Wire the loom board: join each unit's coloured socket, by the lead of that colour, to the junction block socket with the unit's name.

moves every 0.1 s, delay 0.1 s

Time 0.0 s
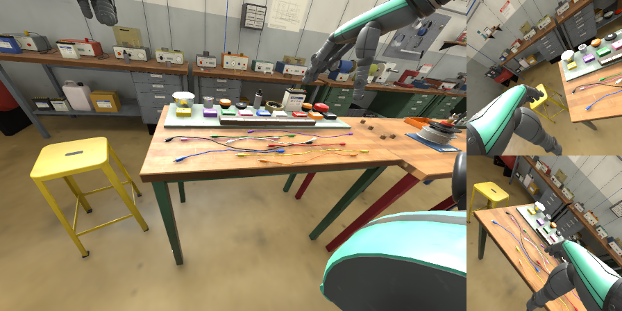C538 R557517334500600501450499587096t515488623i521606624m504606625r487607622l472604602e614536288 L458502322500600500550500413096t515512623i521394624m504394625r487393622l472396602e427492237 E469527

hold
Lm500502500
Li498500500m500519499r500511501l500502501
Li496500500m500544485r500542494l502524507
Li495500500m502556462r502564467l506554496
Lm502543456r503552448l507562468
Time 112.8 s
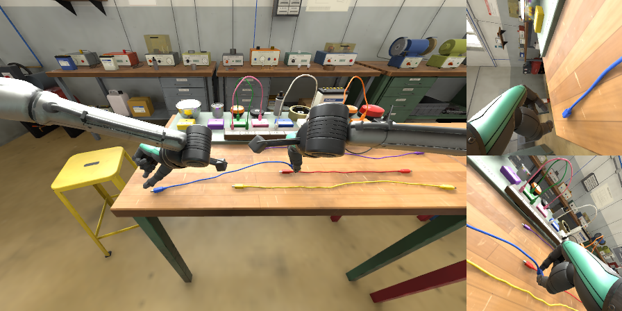C540 R546576327520597511509488599002t513532625i516554626m507544567r490541560l478541554e614529264 L447581316434571474542506410011t515471624i516435625m506456574r490459566l479461560e419508278 E500527

R499491503502503520500 L512504500
R499491504501503519500 L512503500
R499493503501503516500 L510502499e511500504
R499495502501502512500 L507502500e511496502
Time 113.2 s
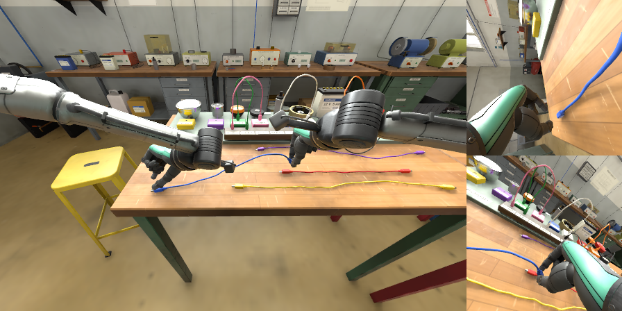C540 R544573329493599513516489598002t513532625i516554626m507544567r490541560l478541554e619531257 L452583316434571474542506410011t515471624i516435625m506456574r490459566l479461560e423509280 E500527

hold
R500499500
hold
hold
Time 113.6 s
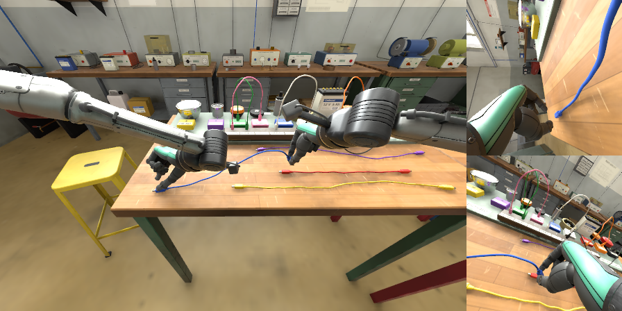C540 R544572329482598514519490598002t513532625i516554626m507544567r490541560l478541554e621532254 L454584317434571474542506410011t515471624i516435625m506456574r490459566l479461560e426508281 E500527

L501502499500504500500
L501504498500509500500
L500507497500513499500
L500509497500516499500
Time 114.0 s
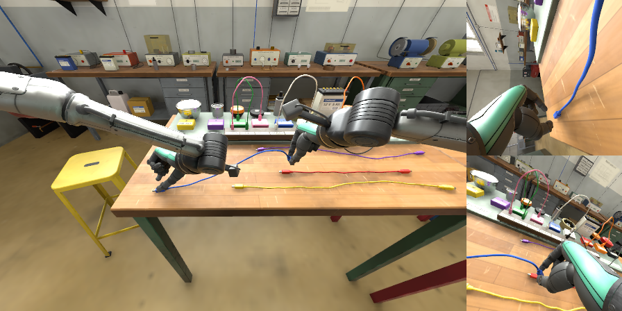C540 R544572329483598514519490598002t513532625i516554626m507544567r490541560l478541554e621532254 L454585316433571478537506407011t515471624i516435625m506456574r490459566l479461560e425508280 E500527

L500511497500513499500
L501511498500508500500t500497500i500502500
L501509499t500495500i500505500
L500507500
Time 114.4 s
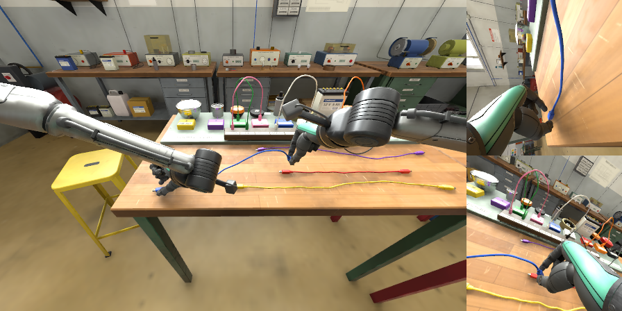C540 R544572329483598514519490598002t513532625i516554626m507544567r490541560l478541554e621532254 L454589316431571490520506402010t515471624i516435625m506456574r490459566l479461560e423508280 E500527

Lt500495500i500505500
Lt501495500i500505500
Lt502495500i500505500
Lt502494500
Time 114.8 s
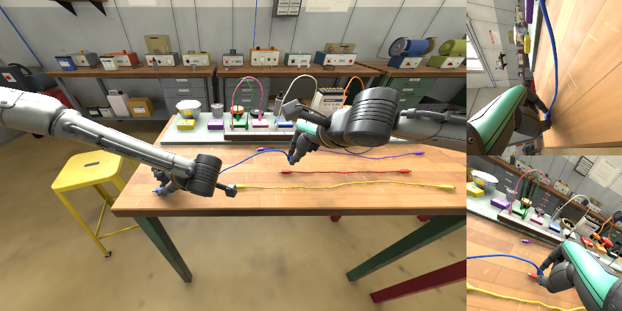C540 R544572329483598514519490598002t513532625i516554626m507544567r490541560l478541554e621532254 L454590316430571490520506402003t513467625i516440626m506456574r490459566l479461560e423509280 E500527

Lt503495498i501505498
Lt503491497i502508497m500500497r500500498l500500498
Lt503489496i502511496r500500497
L500500500m500500497l501500497
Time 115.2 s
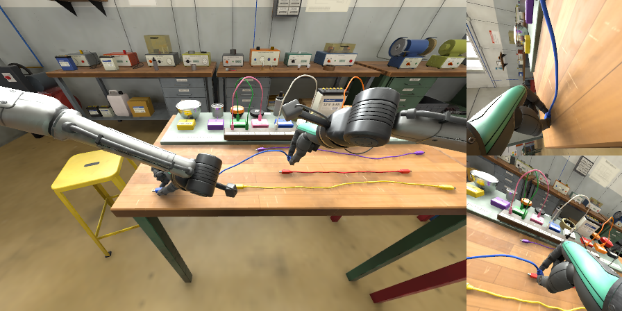C540 R544572329483598514519490598002t513532625i516554626m507544567r490541560l478541554e621532254 L454590316430571491520506402001t513465624i516442626m506456574r490459566l479461559e423509280 E500527

L500495500m500500497r500500497
L500489499m500500497r500500497l501499498
L500485499t501493498i501508498m500500497l500500498e497490494
L500485499t501496499i501505499m500500497r500500497l500500498e498490494
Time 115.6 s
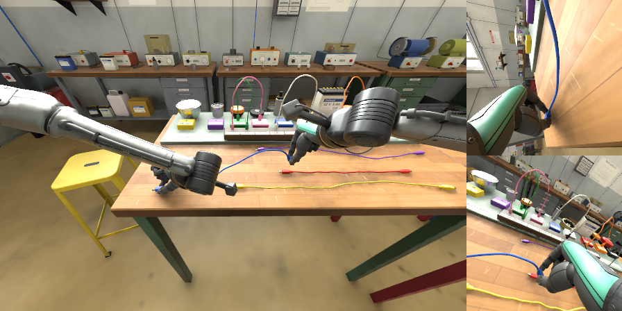C540 R544572329483598514519490598002t513532625i516554626m507544567r490541560l478541554e621532254 L454588316430571490520506402000t514464624i516442626m506456570r490459562l479460556e422508279 E500527

L500490500m500500497r500499498l500500498
Lt501495499m500500499l500499499
hold
hold
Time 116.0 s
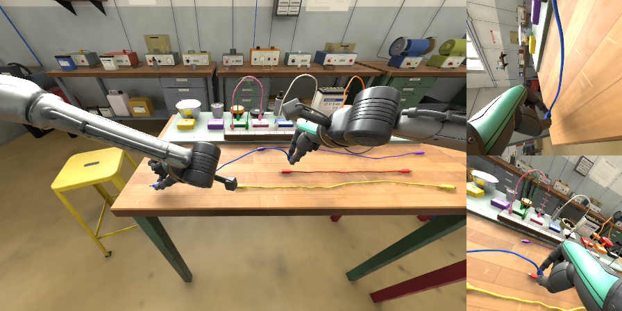C540 R544571329483598514519490598002t513532625i516554626m507544567r490541560l478541554e621532254 L454584316431571490520506402001t514465625i516442626m506456567r490459559l478460554e422505278 E500527

R500499500500500502500 L500497501501500496500
R500499500501501504500 L501495503502500492500
R499499500501501505500 L501492504503500486500
R499499501501501506500 L501490505504499483500
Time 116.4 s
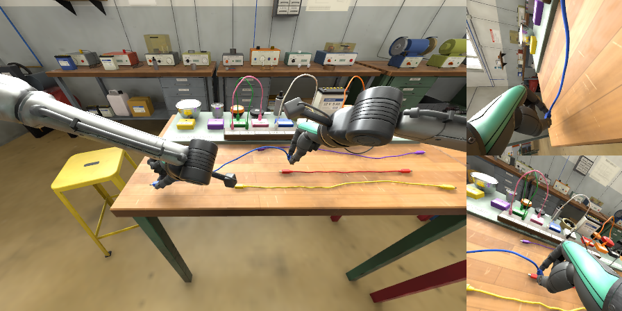C540 R544571329481597514519490598002t513532625i516554626m507544567r490541560l478541554e622533253 L454584316433574491520506402001t514465625i516442626m506456567r490459559l478459554e419505276 E500527

R499498501500501507500 L501488506505499481500
R500499501500501508500 L502489506505499480500
R500499501501501508500 L502489506505500480500e471503479
R500499501501502508500 L501489506505500481500
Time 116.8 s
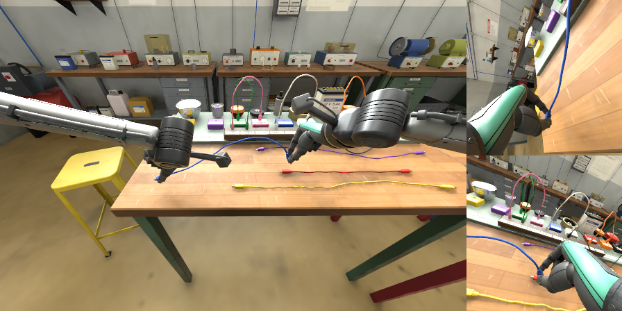C540 R543571330471595515522491597002t513532625i516554626m507544567r490541560l478541554e623534251 L456580319456590496523507403001t514465625i516442626m506456567r490459559l478459554e407507270 E500527

R499498501501502507500 L501489506505499481500
R499498501501501507500 L501490506505499480500
R499499501501501507500 L501491506504500481500
R500499501501501508500 L501491506504500481500
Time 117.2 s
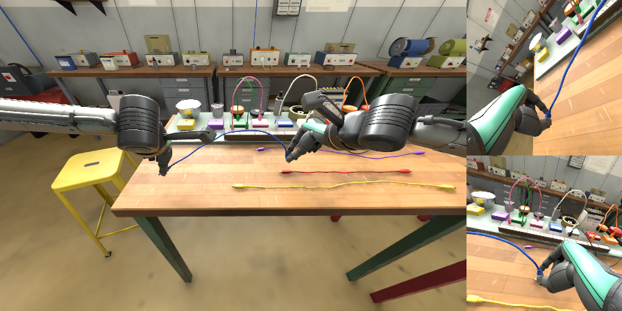C540 R543570331462591517525492597002t513532625i516554626m507544567r490541560l478541554e625535248 L457576322482598502525507404001t514465625i516442626m506456567r490459559l478459554e396510261 E500527

R500499501501501508500 L501492506505499481500
R500499501500501508500 L501494506505499480500
R499499501500501508500 L501496506505500480500
R499499501501501507500 L501497506504500481500
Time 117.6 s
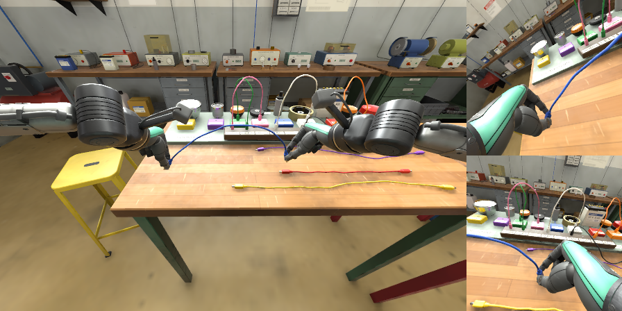C540 R542570331452586519527494596002t513532625i516554626m507544567r490541560l478541554e626536245 L459573325509599508528506404001t514465625i516442626m506456567r490459559l478459554e387517253 E500527

R499499501501501507500 L501496506505499481500e486514480
R500498501500502508500 L501496507505499481500
R500498501500502508500 L501496506505499480500
R499499501501501507500 L501497506504499480500
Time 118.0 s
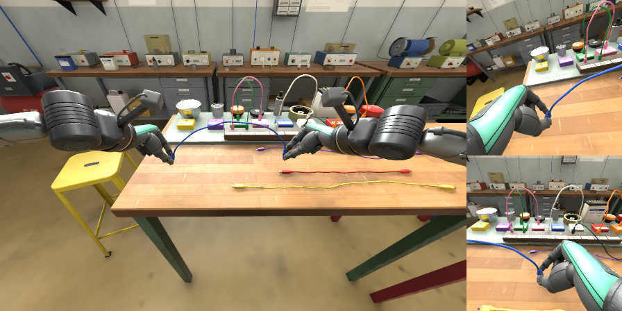C540 R541569332444580520529496596002t513532625i516554626m507544567r490541560l478541554e627537243 L461571328536592515529504404001t514465625i516442626m506456567r490459559l478459554e381524245 E500527

R499499501501501507500 L501497506505500481500
R499499501501501507500 L502497506505500482500
R500499501501501506500 L501498505504499485500
R500499500500501505500 L501499503502499488500
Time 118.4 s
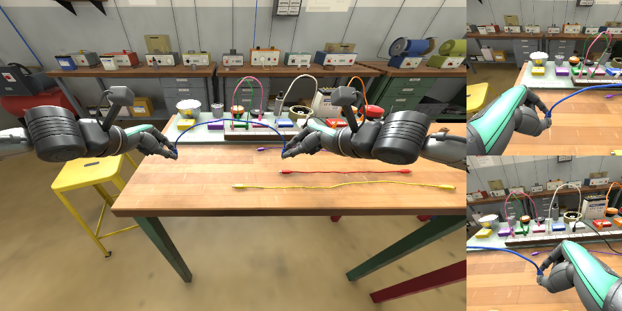C540 R541569332436574522531498595002t513532625i516554626m507544567r490541560l478541554e628538241 L462569331559578520530502405001t514465625i516442626m506456567r490459559l478459554e378530239 E500527

R500499500 L500499502
R500500500500500501500 L500499501501500498500
L500499500
R500500500
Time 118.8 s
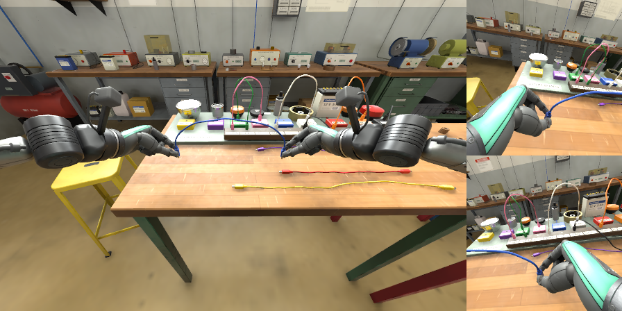C540 R541568333433571523532500595002t513532625i516554626m507544567r490541560l478541554e628539240 L463569332567571522531500405001t514465625i516442626m506456567r490459559l478459554e377532237 E500527

hold
B500496500
B501488500
B502478500
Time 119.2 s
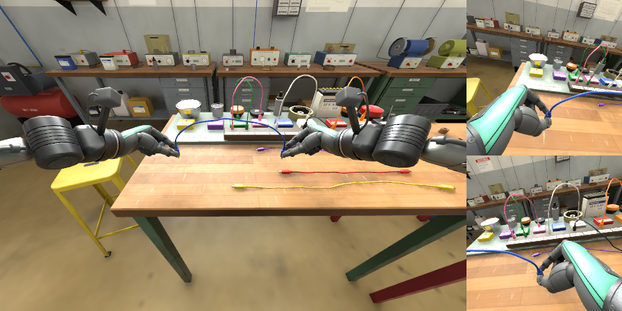C540 R541568333433571523531499595002t513532625i516554626m507544567r490541560l478541554e628539240 L463569332567571523531501405001t514465625i516442626m506456567r490459559l478459554e377533237 E500527

B503469501
B503460501
B504453501
B504447501
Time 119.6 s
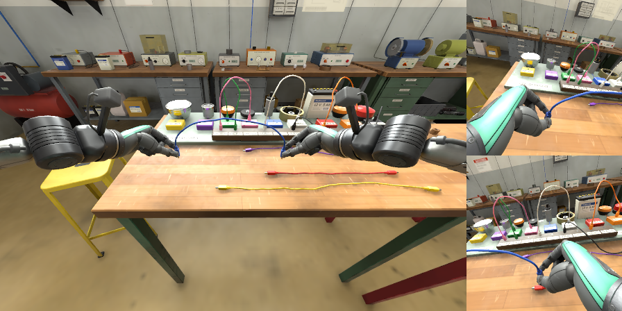C540 R541569333433571523531499595002t513532625i516554626m507544567r490541560l478541554e626539240 L463569332567571522531501405001t514465625i516442626m506456567r490459559l478459554e375533237 E500527

B505442501
B505437501
B506433501
B506431501
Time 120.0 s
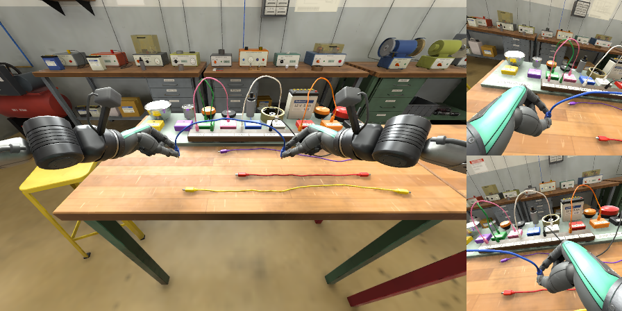C540 R541568333433571523531499595002t513532625i516554626m507544567r490541560l478541554e628539240 L463569332567571523531501405001t514465625i516442626m506456567r490459559l478459554e377533237 E500527

B506430501
B505430501
B505432501
B505435501
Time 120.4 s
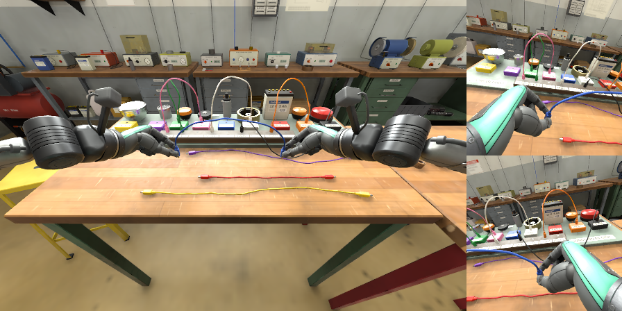C540 R541569333433571523531499595002t513532625i516554626m507544567r490541560l478541554e624539240 L463569332567571522531501405001t514465625i516442626m506456567r490459559l478459554e373533237 E500527

B505440501
B505444501
B504451501
B503458500
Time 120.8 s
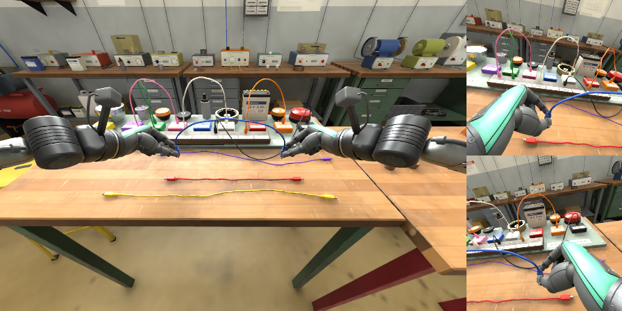C540 R541569333433571523531499595002t513532625i516554626m507544567r490541560l478541554e625539240 L463569332567571523531501405001t514465625i516442626m506456567r490459559l478459554e374533237 E500527

B503466500
B502474500
B502483501
hold
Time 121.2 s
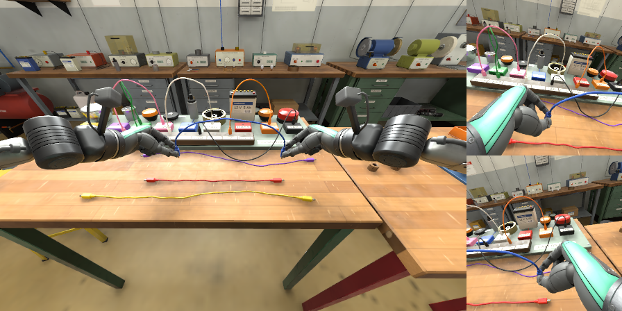C540 R541569333433571523531499595002t513532625i516554626m507544567r490541560l478541554e626539240 L462569332567571523531501405001t514465625i516442626m506456567r490459559l478459554e375533237 E500527

hold
hold
hold
hold
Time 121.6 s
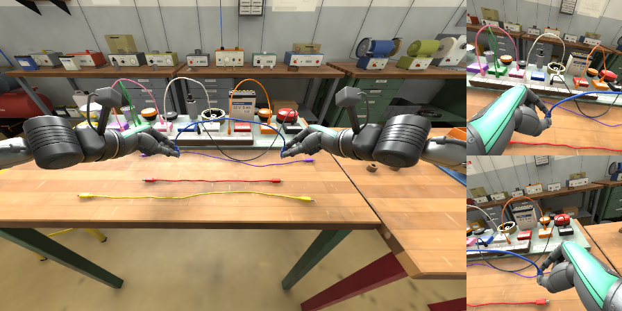C540 R541568333433571523531499595002t513532625i516554626m507544567r490541560l478541554e628539240 L463569332567571523531501405001t514465625i516442626m506456567r490459559l478459554e378533237 E500527

hold
hold
hold
R497497500500502500500 L501496502500496500500
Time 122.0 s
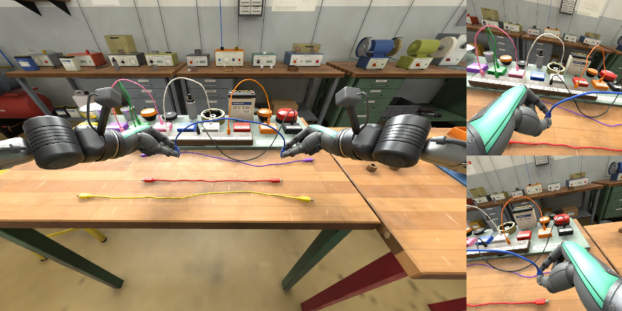C540 R541569333433571523531499595002t513532625i516554626m507544567r490541560l478541554e628539240 L463569332567571523531501405001t514465625i516442626m506456567r490459559l478459554e377533237 E500527

R494495501500505500500 L503492505500492500500
R490493504500508500500 L505487513501487500500
R485492506500510500500 L505486522501483499500
R481491509501511501500 L505487530501481499500
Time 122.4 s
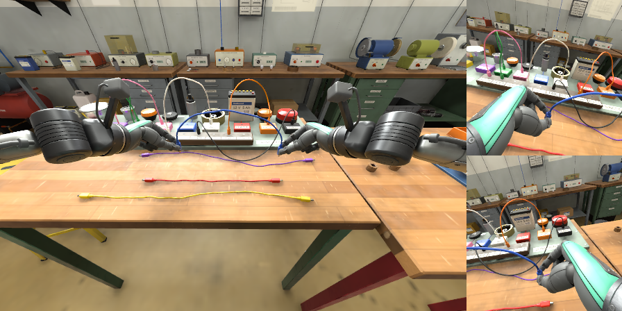C540 R538566334435571528539500592002t512532625i516554626m507544567r490541560l478541554e627538244 L464565336563571532543502410001t514465625i516442626m506456567r490459559l478459554e378530241 E500527

R479491511501512501500 L503490534501480499500
R478493512501512501500 L502493537501480500500e525482538
R478494512500512500500 L500496537501480500500i500506498r500500501e527483536
R478495512500512500500 L499498537501480500500t501494498i500507497e527489534
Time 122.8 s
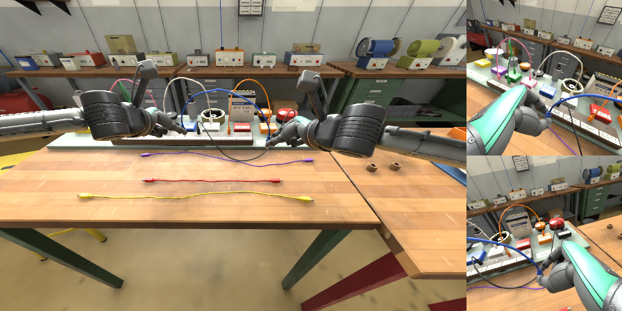C540 R529563339440569539554499584002t512532625i516554626m507544567r490541560l478541554e620538256 L465561351553569549567501425001t514465625i516442626m506456567r490459559l478459554e386524255 E500527

R478495512501512501500 L497500537501480499500t501495499i500506498e531493534
R477496512501512501500 L497502538501481499500t501494498i501506498e532495532
R477497512501512500500 L495503537501481500500t501492498i501507498m500500499r500500499e533496530
R478499512500511500500e466496528 L494507536501480500500t501491497i501508497r500499498l500500499e534501527
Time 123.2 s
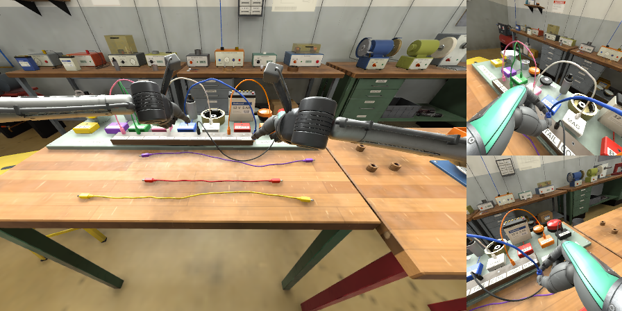C540 R520561344446568549567499574002t512532625i516554626m507544567r490541560l478541554e610537270 L463561367539568562584501446001t514465625i516443626m506456567r490459560l478459554e399520269 E500527

R478500513501511500500e466496525 L493507536501480500500t502490497i502509497m500500498l500500498e536504527
R478501513501512501500e465497522 L492508535501480499500t502489497i502510497m500500497r500499498l500499498e536507526
R479504511501512501500 L491510534501480499500r500499498e539509523
R482505510501512501500 L490510530502480500500i501510496l500499499
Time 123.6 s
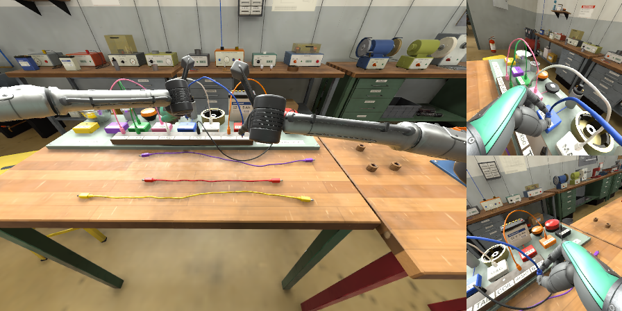C540 R512562350455568558579499562002t513532625i516554626m507544567r490541560l478541554e595536280 L460565382521567571596500472000t514464624i517443626m506455565r490458558l478459552e413521280 E500527

R486509507500511500500 L491512525501481500500m500500499r500499498
R491507505500509500500 L493513517501485500500
R495505502500506500500 L496514510501490500500
R498502500 L497513503500495500500t502491497i501508497
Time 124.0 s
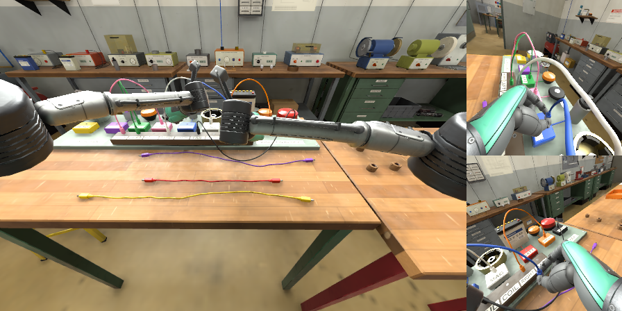C540 R507564353463567564586500551002t512532625i516554626m507544567r490541560l478541554e584537286 L456569391505567575600500494000t513465625i516443625m506455563r490457556l478458551e428526287 E500527

L499510501500498500500t502494498i501505498r500501501
Lt502495499i501504499m500500502r500501502l501501501
Li501505499m500500503r500501503l501501502
L500500499t501495499m500501503l501501502
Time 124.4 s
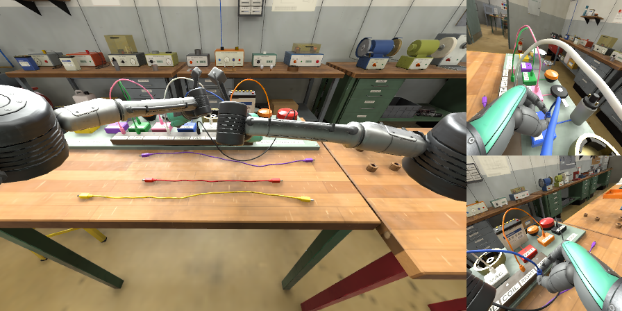C540 R507565353464567565587500549002t512532625i516554626m507544567r490541560l478541554e582537287 L455574392501566575600500499001t514465624i516442625m506455564r490458557l478459552e432529289 E500527

L500500499r500501502l501501502
hold
L500500500
L500501500499500499500
L500502500498500498500
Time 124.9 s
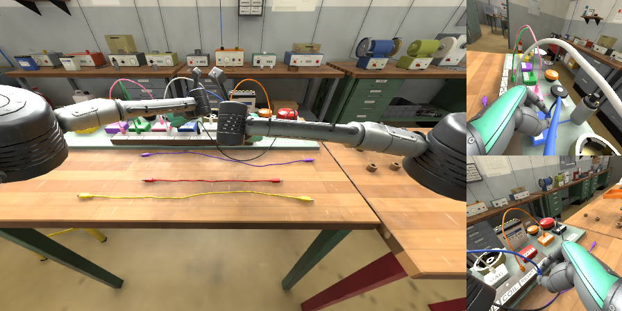C540 R507565353464567565587500549002t512532625i516554626m507544567r490541560l478541554e582537287 L455574392501566575600500499001t514465625i516442626m506456567r490459560l479460554e431530289 E500527

L500503500498501498500
L500504500498501499500
L500504500499500499500
L501504500
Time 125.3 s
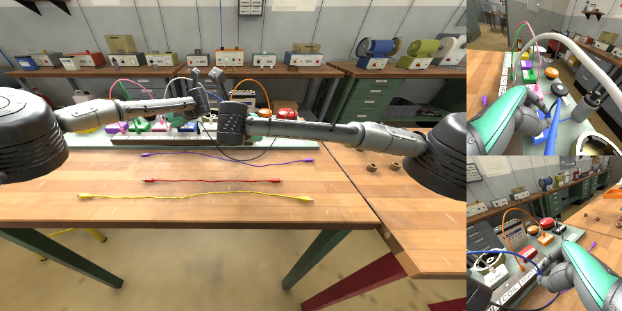C540 R507565353464567565587500549002t512532625i516554626m507544567r490541560l478541554e582537287 L455575392503568573600498498001t514465625i516442626m506456567r490459560l479460554e431530289 E500527

hold
L500503500t501494498i501506498m500500501
Lt501493498i501507498
Lt501491497i501508497m500499499r499499499l500499499
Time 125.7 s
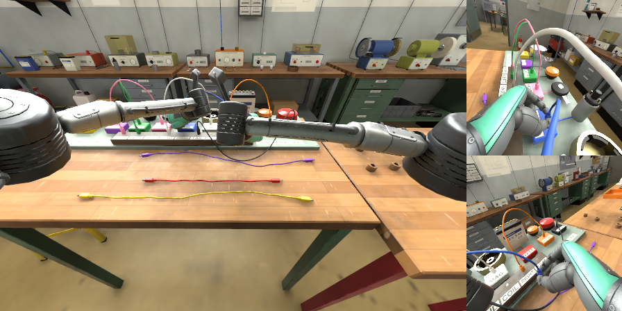C540 R507565353464567565587500549002t512532625i516554626m507544567r490541560l478541554e582537287 L456576392503568573600497498000t514465625i517443625m506456567r490459560l479460554e431531289 E500527

Li501509497m500499498r499499498l500499498
Lt501487496i502512496
L500505501t502479492i503519492
L500508501t503474490i504524489m500500498r500500499
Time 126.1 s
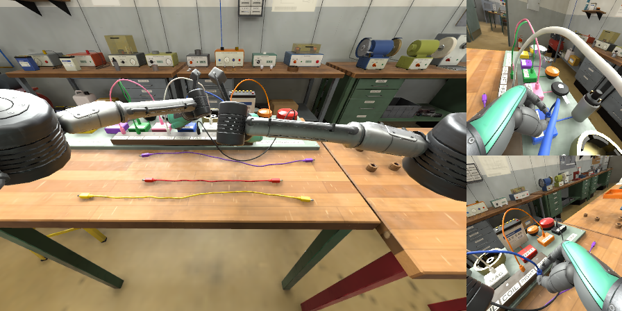C540 R507565353464567565587500549002t512532625i516554626m507544567r490541560l478541554e582537287 L455576392503568573600497498000t514465624i517444625m506455565r490458558l478459552e431531289 E500527

L500510501t503474489r500499498l500499499
L499512502
L499513502m500500499
L500514501
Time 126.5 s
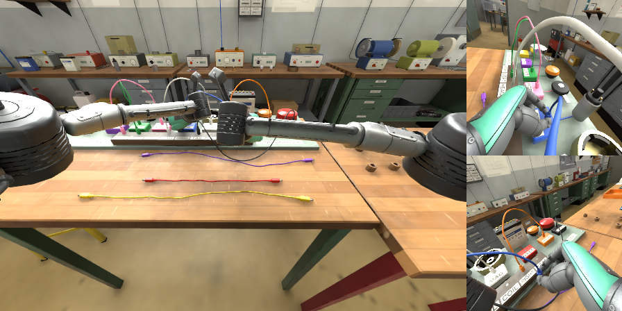C540 R507565354464567565587500549002t512532625i516554626m507544567r490541560l478541554e582537287 L455578393503568573600497498000t515464624i516444625m506455564r490457556l478458551e432532289 E500527

hold
hold
hold
L499505501t500477491i504522490e501497500
L499500500t500484495i503515494
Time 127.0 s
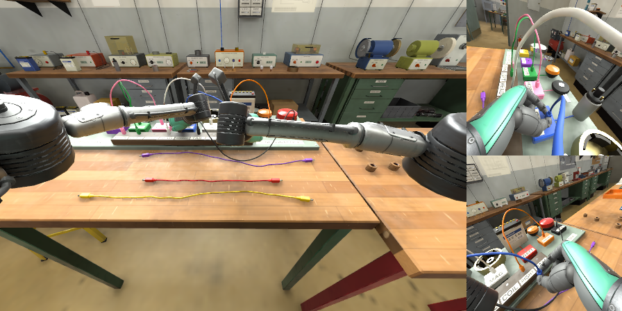C540 R507565354464567565587500549002t512532625i516554626m507544567r490541560l478541554e582537287 L455579393503567574600497498000t515464624i516444625m506455563r490457556l478458551e432533290 E500527

L499500500t500494498i501505498
L499500500t501500500i499500500
Lt501501500i499499500
Lt500501500i499498500
Lt500501500i499498500
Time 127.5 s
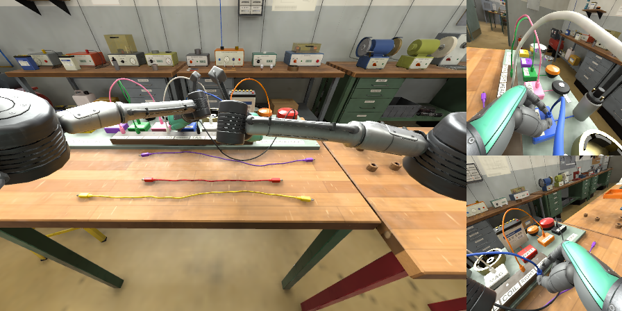C540 R507565353464567565587500549002t512532625i516554626m507544567r490541560l478541554e582537287 L455578392503568573600497498003t515467625i516442625m506455563r490457556l478458551e431531289 E500527

Lt500505499i499494499m500500502r500501501l500501501
Lt500507499i499493500m500501505r500500503
Lm500501504r500502506l500501503
Lt500503500m500501507r500501503l501502506
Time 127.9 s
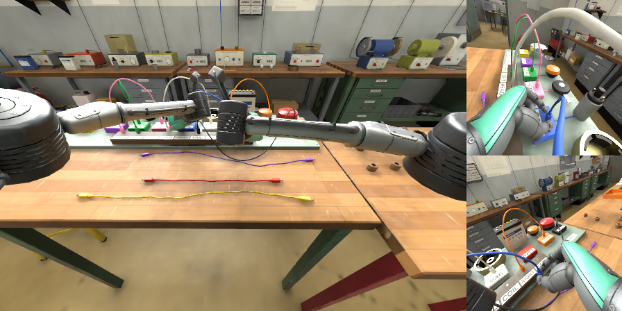C540 R507565353464567565587500549002t512532625i516554626m507544567r490541560l478541554e582537287 L455578392503568573600497498009t515471624i515438625m507456565r490458557l478459552e431531289 E500527

Li500498500r500503504
Lt500499501m500500505r500501505l500500503
Ll500500502
Lm500500502r500500502
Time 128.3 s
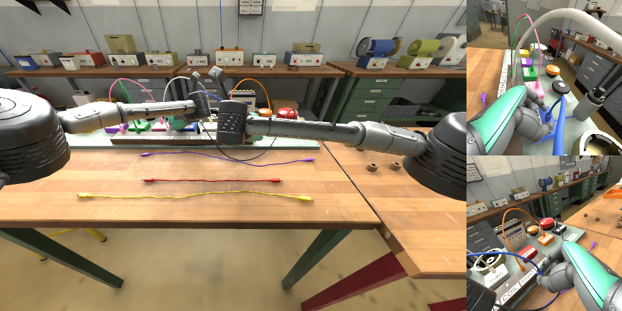C540 R507565353464567565587500549002t512532625i516554626m507544567r490541560l478541554e582537287 L455578392503568573600497498013t515473624i515433625m507457572r490460564l478460558e432531289 E500527

L500499499r500500501
L500495496l501500501
L500490493
L500485488
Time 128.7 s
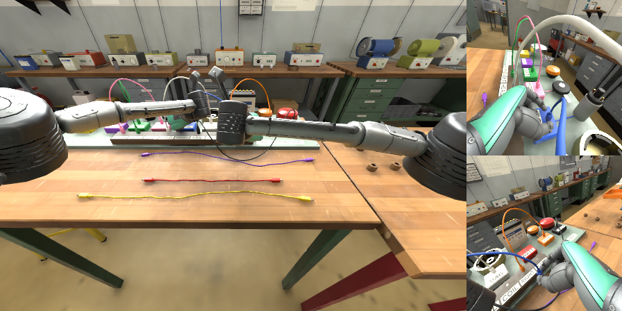C540 R507565353464567565587500549002t512532625i516554626m507544567r490541560l478541554e582537287 L455577392503568573600497498013t515473625i515433625m507457574r490460566l478461559e431530288 E500527

R498498500 L500482483t500498499i500502500
R493496503 L501480477501500500500t500495499i500503500
R487494507 L501482471t500499500i500501500
R482495513e479495505 L494483465t500497500i500502500e472484487
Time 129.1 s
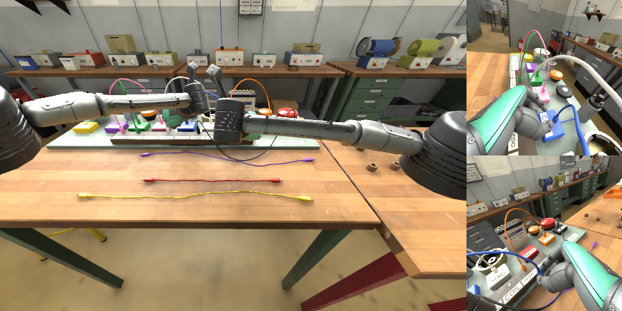C540 R505564354464567565587500549002t512532625i516554626m507544567r490541560l478541554e581537287 L455570384503568574600497498009t515470624i515435625m507457574r490460566l479461559e425526286 E500527

R479497517 L484484460t500502500i499500500e465484480
R478500520 L472487460500499500500i499500500e459488475
R479503520t501509498i502491497 L464492462i500499500e457494472
R480504521t501510498i502490497m500501499 L459497467e458499469
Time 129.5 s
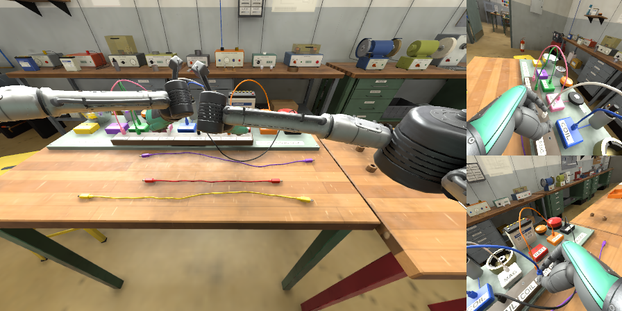C540 R496564362464567565587500549002t512532625i516554626m507544567r490541560l478541554e572536290 L448564368503567574600497499010t515471624i515435625m507457574r490460566l479461559e412521279 E500527

R481505522t502511497i502489496m500501498r500501499l500500499 L456500470e459503466
R483506521t502512497i501488496r499501498l500501498 L455502475e461507465
R486510519t503513496m500500497 L457505478i500501500e467508466
R490511514i502488495r500501498l500501498 L467506486
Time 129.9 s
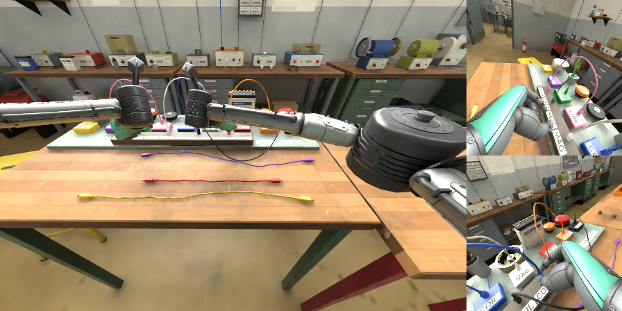C540 R489566371464567565587500549002t511532625i516554626m507545566r490542558l478541553e561537291 L430564357503567574600497499011t515471624i515435625m507457574r490460566l479461559e395521265 E500527

R494513509i502487495r500501498 L479505492
R498513504t504511497i502489496m500501499 L491504497
R501510501t503508498i501492498 L497501499500500500500
R501505500t503507498i501493498m500500502r500499502l501499502
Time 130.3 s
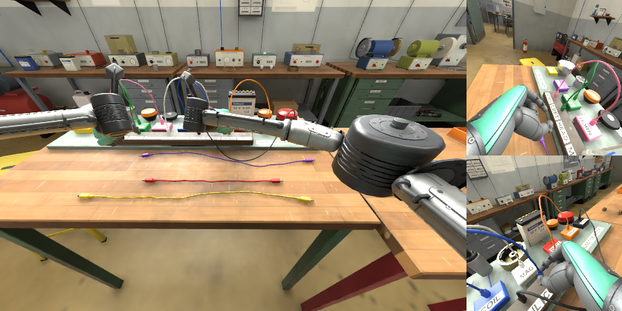C540 R487571374464567565587499549002t511532625i516553626m507545563r490543556l478542551e556540291 L422566354503567574600497499010t515471624i515436625m507457574r490460566l479461559e388524258 E500527

Rm500499503
Rm500499503r500499503l501499503
R500500499t503510498i501495498m500499502
hold
